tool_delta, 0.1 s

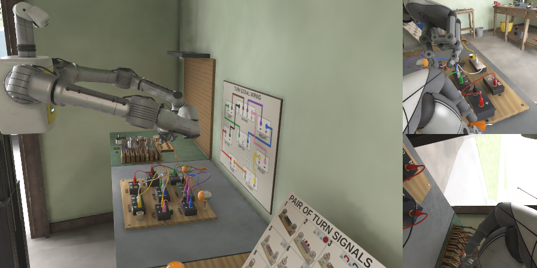R -148 455 1512, 3 71 70, -100 0 5, 6, tips 16 35 133, 17 66 134, 7 47 79, -11 44 70. L -198 503 1623, -47 88 -12, -23 1 97, 0, tips 16 -38 134, 18 -61 136, 7 -48 68, -11 -46 60. Base. Camera 680, 1 27 96, 100 -3 0

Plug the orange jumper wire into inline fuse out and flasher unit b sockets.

R498501505500500500508t499495501i499506501m500500501r500500500 L484503446498489502499t501490497i501510497m500500500r500500500 B500500500
